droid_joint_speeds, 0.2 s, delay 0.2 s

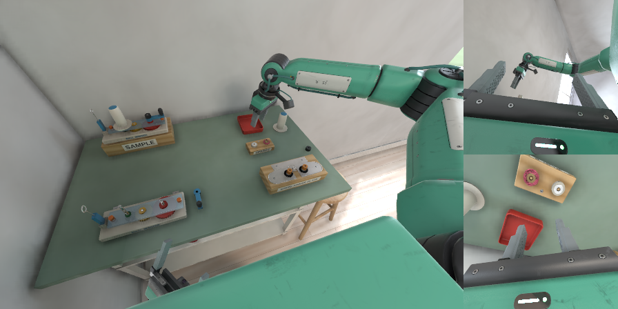R joints 98 52 -99 98 -88 76 14, 638 -288 120, 15 9 -98, -53 85 0, 48. L joints -47 4 -18 127 145 -61 -136, 239 54 97, 48 -52 70, -80 -59 11, 110. Torso joints 578. Base. Head -17 48. Camera 128 -24 547, 64 -19 -74, -29 -96 0

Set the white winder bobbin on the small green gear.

[-0.04, -0.04, 0.00, -0.71, 0.12, 0.28, -0.25, 0.50, 0.00, 0.00, 0.00, 0.00, 0.00, 0.00, 0.00, 0.00, 0.001, 0.000, 0.000, 0.00, 0.00, 0.00]
